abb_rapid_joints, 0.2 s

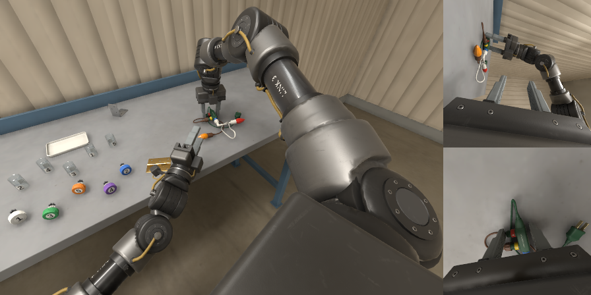R joints -67 147 16 55 -38 42 -27, 649 -567 22, 12 -6 -99, -49 -87 0, 50. L joints 47 -17 -82 75 21 -10 -51, 487 -358 107, 44 -87 22, -10 20 97, 45. Torso joints 634. Camera 108 -61 487, 51 -54 -67, -73 -69 0
T_ROB_R: MoveAbsJ [-66.7,146.9,15.8,54.6,-37.9,41.7,-27.0], vmax, fine, tool0;
T_ROB_R: g_MoveTo 50.4;
T_ROB_L: MoveAbsJ [46.9,-16.7,-82.2,74.6,21.0,-10.0,-51.2], vmax, fine, tool0;
T_ROB_L: g_MoveTo 44.9;
Set_torso [633.6];

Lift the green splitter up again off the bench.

T_ROB_R: MoveAbsJ [-67.0,146.9,16.0,54.7,-37.8,41.4,-26.8], vmax, fine, tool0;
T_ROB_R: g_MoveTo 10.4;
